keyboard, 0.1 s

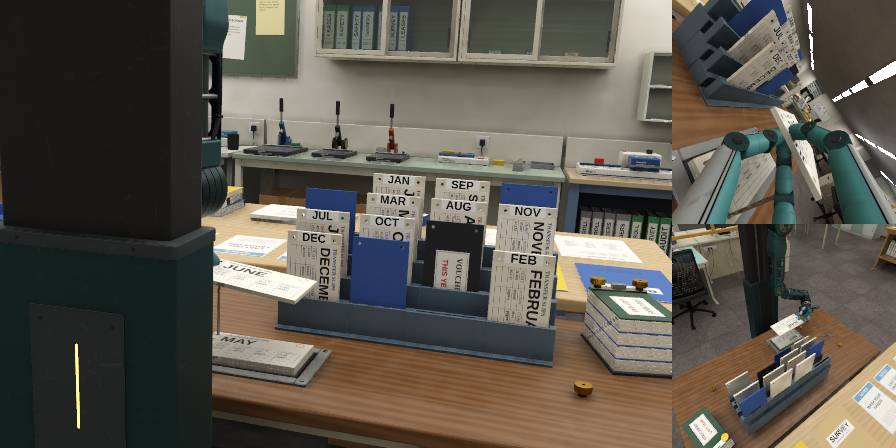R -202 315 1152, 98 2 19, 18 -43 -89, 1, tips 0 -6 150, 13 7 152, -5 3 151. Base. Camera 461, 1 19 98, 100 -4 0

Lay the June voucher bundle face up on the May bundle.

> f7 s1 k1 z17
